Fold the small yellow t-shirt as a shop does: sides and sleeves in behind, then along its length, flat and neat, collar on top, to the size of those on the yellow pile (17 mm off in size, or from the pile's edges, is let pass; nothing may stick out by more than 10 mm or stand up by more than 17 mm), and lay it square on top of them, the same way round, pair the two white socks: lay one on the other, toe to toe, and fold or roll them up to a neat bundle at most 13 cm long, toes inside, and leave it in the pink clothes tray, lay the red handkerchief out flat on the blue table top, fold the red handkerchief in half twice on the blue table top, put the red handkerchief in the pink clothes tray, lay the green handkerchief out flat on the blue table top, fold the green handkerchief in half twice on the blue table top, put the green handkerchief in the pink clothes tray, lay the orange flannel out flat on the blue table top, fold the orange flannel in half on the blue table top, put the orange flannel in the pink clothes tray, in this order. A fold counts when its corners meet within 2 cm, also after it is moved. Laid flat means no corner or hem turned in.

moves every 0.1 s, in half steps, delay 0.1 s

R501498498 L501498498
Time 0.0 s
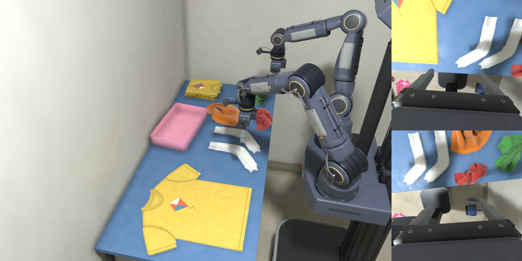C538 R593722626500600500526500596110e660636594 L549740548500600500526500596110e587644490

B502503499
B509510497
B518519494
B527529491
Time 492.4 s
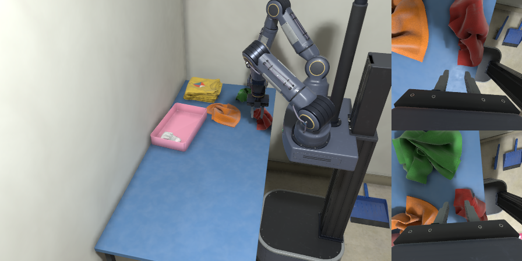C538 R583779675503600498592496461038e594645664 L578779629503600499598497479038e560664579

R501516496 L504518499
R501504496 L503504499500502500500
hold
hold
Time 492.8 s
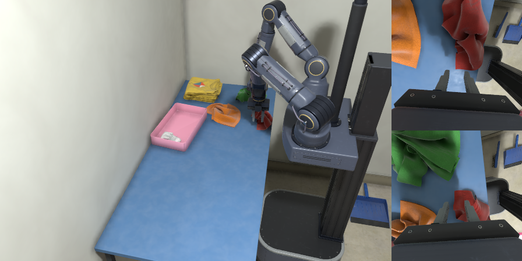C538 R583782675503600498591496460038e593647665 L578782629504600498597496476035e560665580

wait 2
R502504501 L503506499502500501500
R505514504 L504514499
R506524506 L507526498500498500500
R504532506 L506532500499496502500
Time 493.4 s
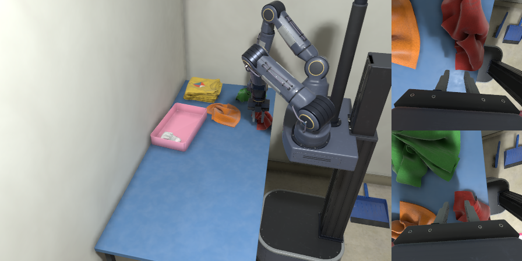C538 R584784676503600498591496460038e592649667 L579784630504600499597496476035e561667582

R503536503501500503500 L506536500
R502536501 L504536499
R503528499 L501528498
R503520499 L499520497
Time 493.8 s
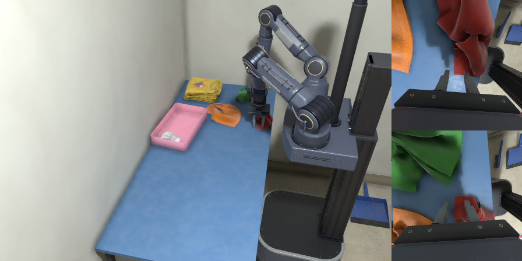C538 R584792677502600499591497460038e589656671 L580792630503600499597497478035e562672585

L501510498
hold
R501498498
hold
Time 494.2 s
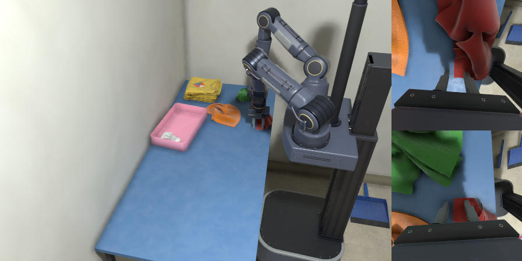C538 R584794677502600499591498460038e589657672 L580794630503600499597497478035e562673586

hold
R501500498 L501500496
L501502496
R501500498 L501504498
R501500498 L503504499
R501502498 L503504499
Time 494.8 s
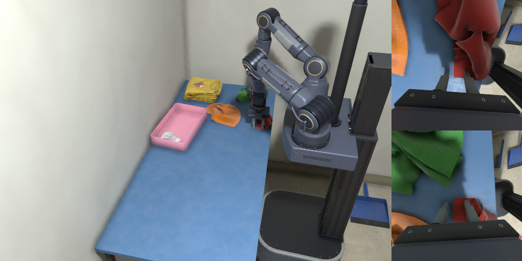C538 R584795677502600499591497460038e589658672 L580795630503600499597497478035e562674586

L501504498
L501504498
R501500498 L501504496
R503502499
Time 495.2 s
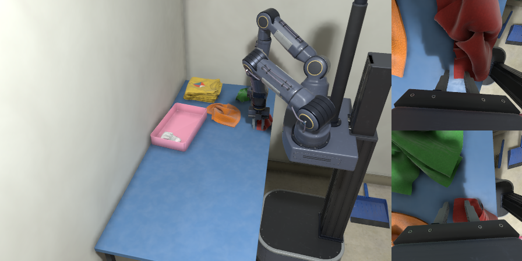C538 R584795677502600499591497460038e588658672 L580796630503600499597497478035e562674587

R503502499
R501500498
hold
hold
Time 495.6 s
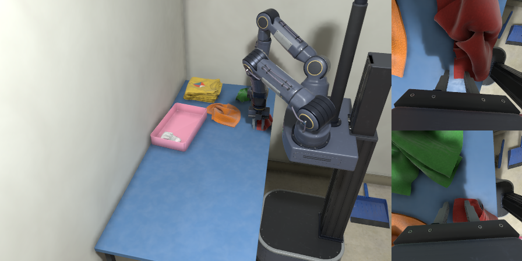C538 R584796677502600499591497460038e588659672 L580796630503600499597497478035e562674587

hold
R503500497500500500495 L503504497500500500497
hold
R503500497501500498492 L506504496501500498494
R505498497
R505498497500500500488 L506504496498500499496
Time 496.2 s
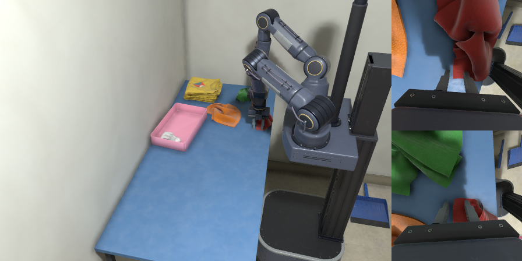C538 R585796677503600499591497460032e588659672 L580796630503600500598497478029e562674586

R505498497500500500500 L508504494498500499500
R505500497500500500497 L508502494501500498497
R504502495499500497500 L508504494
R506500496499500497497 L506504496498500499497
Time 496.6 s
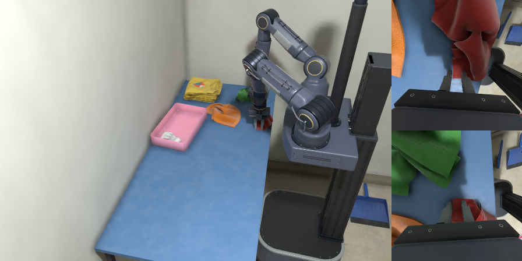C538 R586796676504600498591496460023e588659672 L581796630504600500597496478022e562674586

L506502496498500499500
R506502496500500500496 L508504496501500498496
R508502496
R506502496500500500497 L506502496499500497496
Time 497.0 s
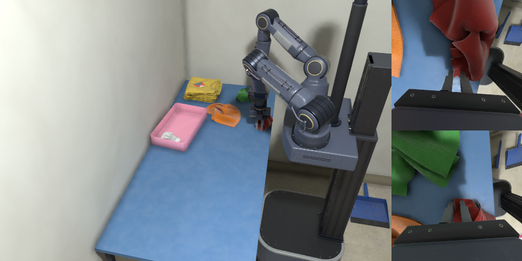C538 R586796676504600498591496460016e588659672 L582796629504600499598496478016e562674586

R505502497 L506504496
R505502497499500497494 L506504496500500500494
R506500496499500497494 L508504496500502500494
R506502496501500498495 L506504496500502500495
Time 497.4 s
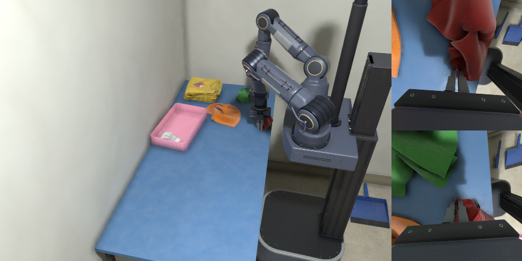C538 R587796676505600497591494460004e588659672 L582796629505600499597495478002e562674587

hold
R503502497500500500500 L501502496
hold
hold
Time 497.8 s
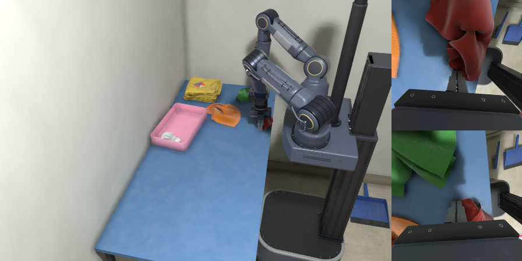C538 R587796675505600498591494460002e588659672 L583796629505600499597495477001e562674586

R503494497500494500500 L501496496500498500500
R505484497500488500500 L499486497500496500500
R505470497500482500500 L497472497500494500500
R505458497499476502500 L497458497500494500500
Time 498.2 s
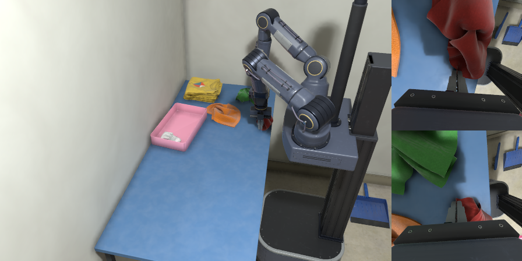C538 R588794675506600498594494465002e589656671 L582794629505600499598494479001e562672585

R505448497501472503500 L495450496500492500500
R505440497501474503500 L491442497499492502500
R499434496 L487434494499498502500
R497428495501498503500 L487428494499502502500
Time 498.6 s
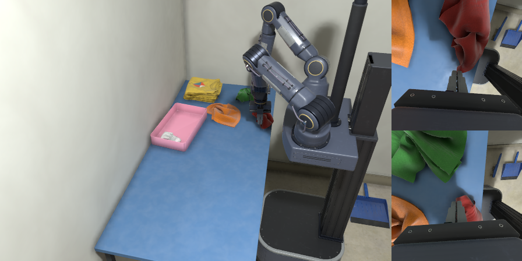C538 R588782675504600499598496482002e596645666 L581783629505600499599495484001e562663580

R494422492501504503500 L484422490501504504500
R493418489501504504500 L485418487501506504500
R492414485501504504500 L483414482501506504500
R492418485501506503500 L482418479501506504500
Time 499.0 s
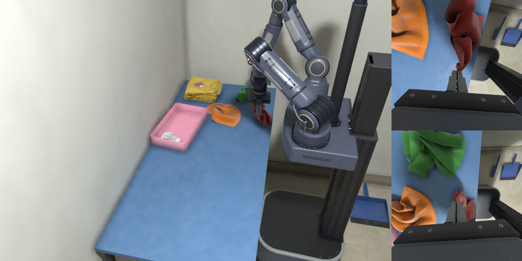C538 R587763673501600500598499480002e608631657 L577764626502600499598498480001e562652571

R491424482499506502500 L480422477
R488426479499504502500 L479426474499504502500
R486428472 L479430468e495468441
R484430465500502500500 L477430461500504500500
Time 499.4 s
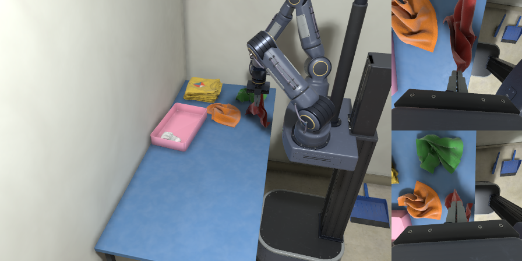C538 R584749670500600499597500477002e622623649 L573749622500600500597500477001e562643558

R483430456500504500500 L475430454
R481430449 L475430449500502500500
R481436445500502500500 L475436443500502500500
R477442444500502500500 L472442440500504500500
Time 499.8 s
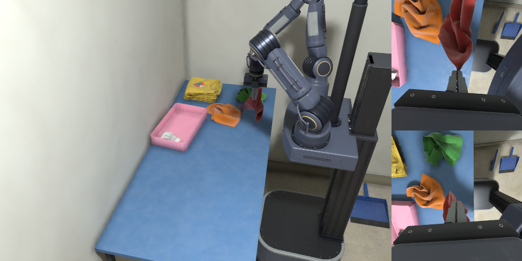C538 R580735661500600500597500475002e634619646 L567735612500600500597500476001e564635543

R476448441500502500500 L472450438
R476456439500502500500 L472458438498502499500
R477466437500502500500 L474466439
R477474437 L473472436499502502500
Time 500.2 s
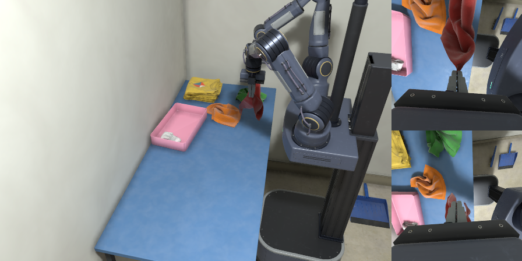C538 R574724647500600500596500473002e638619645 L560724598501600500596499474001e567631528

R476478435 L472478433
R474478434 L472480432500500500500
R471480429 L472480427
R472482425 L472480425
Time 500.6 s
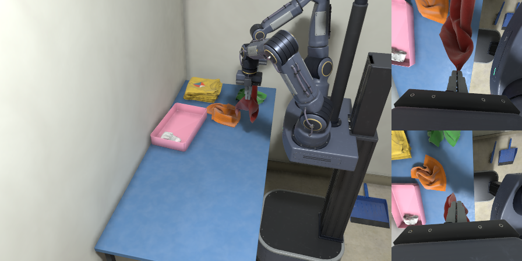C538 R569720635500600500596500473002e634618640 L555720585501600500596499473001e573627515

R471484423 L471484423
R469486422 L472486421
R471490423 L473490423
R475494430 L476494428
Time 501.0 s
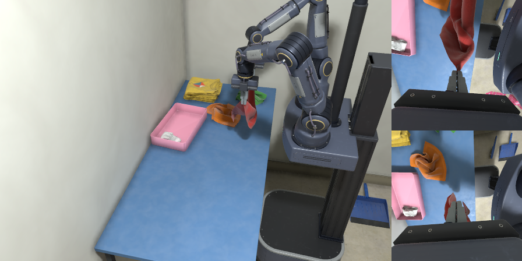C538 R562717619500600500596500473002e627618633 L548717569501600500596499473001e582625505

R479496444 L479496442
R486498459 L486498459
R494498479 L494498481
hold
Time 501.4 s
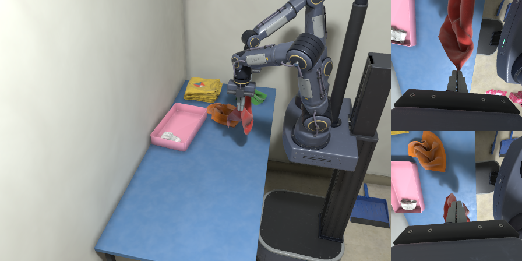C538 R558716608500600500596500473002e623618628 L544716558501600500596499473001e587624502

hold
hold
hold
hold
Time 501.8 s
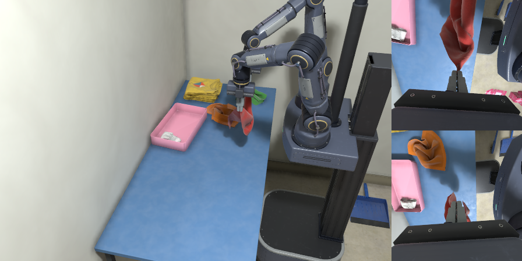C538 R558716608500600500596500473002e623618628 L544716558500600500596499473001e587624502

hold
R501500503 L504500501
hold
hold
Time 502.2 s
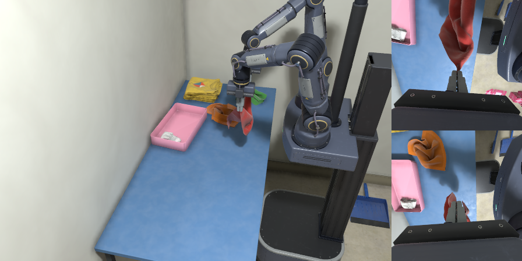C538 R558716608500600500596500473002e623618628 L544716558500600500596499473001e587624502

L502498501
hold
hold
hold
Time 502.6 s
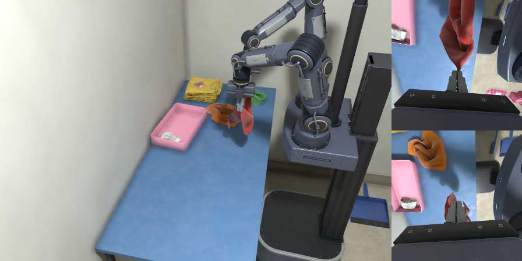C538 R558716608500600500596500473002e623618628 L544716558501600500596499473001e586624502

hold
hold
hold
R504498501
R504498506 L501498496
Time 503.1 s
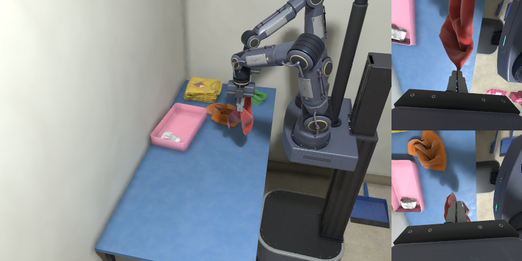C538 R558716608500600500596500473002e623618628 L544716558501600500596499473001e586624502

R505498510 L501498492
R504500512 L499500489
R505500510 L499500489
R505498510 L499498489
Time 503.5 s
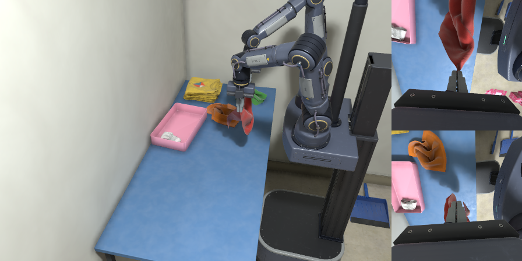C538 R559716610500600500596500473002e624618629 L543716556500600500596499473001e588624501

R505498510 L499498489
R505498510 L499498489
R505498510 L499500489
R505500510 L499500489
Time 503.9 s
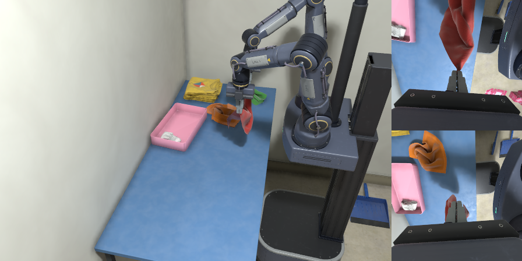C538 R559716612500600500596500473002e625618630 L543716554501600500596499473001e589624501

R504500512 L499498489
R504498512 L499498489
R507498511 L499498491
R507500511 L499498491
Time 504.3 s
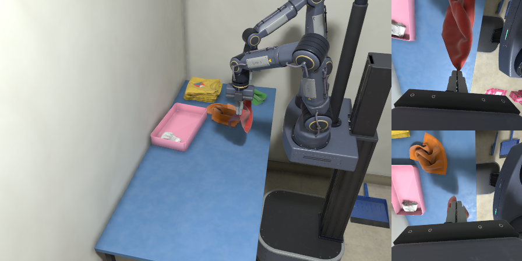C538 R560716615500600500596500473002e626618632 L542716552501600500596499473001e590624500

R505500510 L499498489
R505498510 L499500489
R505498510 L499500489
hold
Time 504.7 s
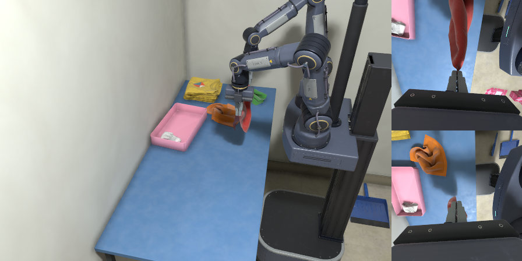C538 R561716617500600500596500473002e627618633 L541716549501600500596499473001e591624500

hold
hold
hold
hold
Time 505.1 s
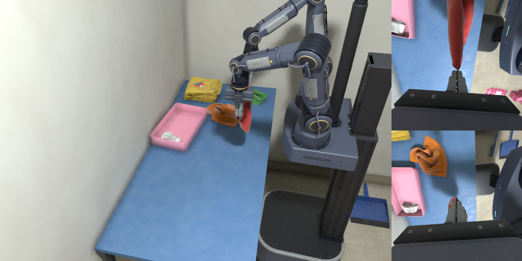C538 R560716617500600500596500473002e627618633 L541716549501600500596499473001e591624500

hold
hold
hold
hold
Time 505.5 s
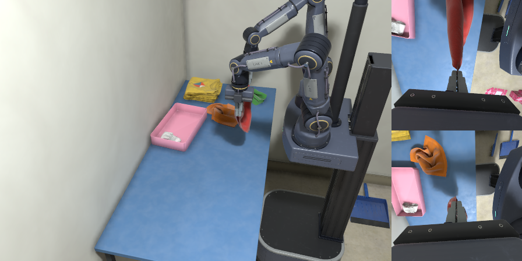C538 R560716617500600500596500473002e627618633 L541716549501600500596499473001e591624500

hold
hold
hold
hold
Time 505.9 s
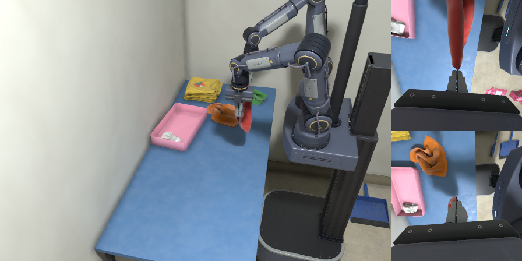C538 R560716617500600500596500473002e627618633 L541716549501600500596499473001e591624500

hold
hold
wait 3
R503498503 L501498496
R504498508 L500498494
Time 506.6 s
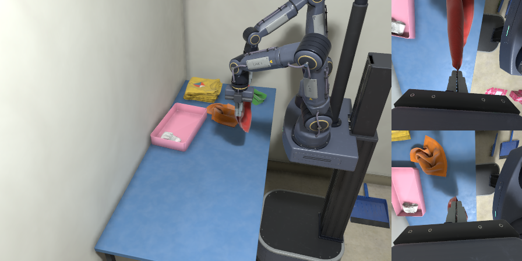C538 R560716617500600500596500473002e627618633 L541716549500600500596499473001e591624500

R505500510 L501498492
R505500510 L501498492
R505498510 L499498491
R505498510 L499500491
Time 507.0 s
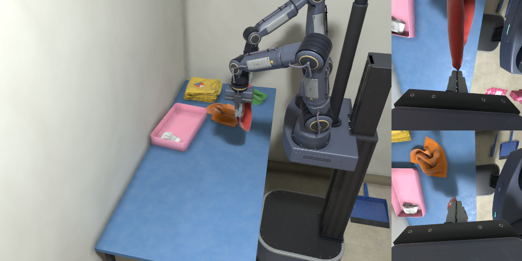C538 R561716619500600500596500473002e627618634 L541716547500600500596499473001e592623499

R506500508 L501500492
R506500508 L501498492
R506498508 L499498491
R503498509 L499498491
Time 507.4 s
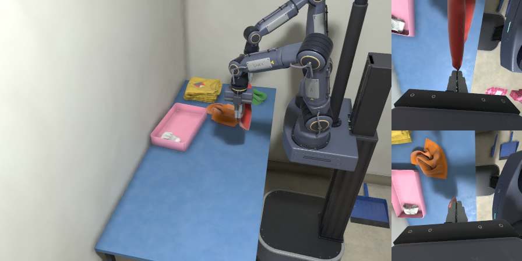C538 R562716621500600500596500473002e628618635 L540716546500600500596499473001e593623499

R503500509 L501500492
R506500508 L501500490
R506498508 L501498490
R506498508 L499498491
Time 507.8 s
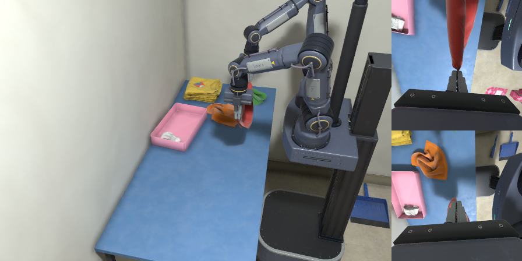C538 R562716623500600500596500473002e629618636 L540717544501600500596499473001e594623499

R503498509 L499498491
R503500509 L499498491
R505500510 L501498492
R506498508 L501498492
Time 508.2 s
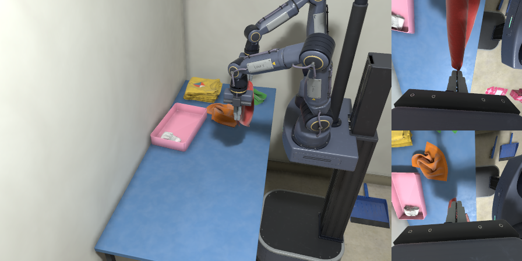C538 R563716624500600500596500473002e630618637 L539716542501600500596499473001e594623498

R505498510 L501500492
R505498510 L499500491
R503500509 L499498491
R504500508 L499498491
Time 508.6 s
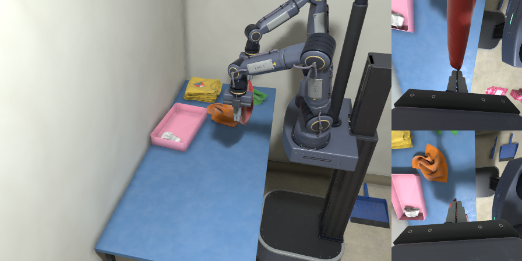C538 R563716626500600500596500473002e630618637 L539716540501600500596499473001e595623498

R506500508 L501498492
R505498510 L499500489
R505498510 L499498489
R505498510 L499498491
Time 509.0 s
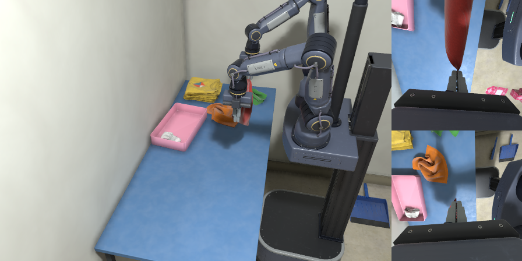C538 R564716628500600500596500473002e631618638 L538716538501600500596499473001e596623498

R506500508 L501498492
R506500508 L501500492
L500500494
R503498499 L502498501
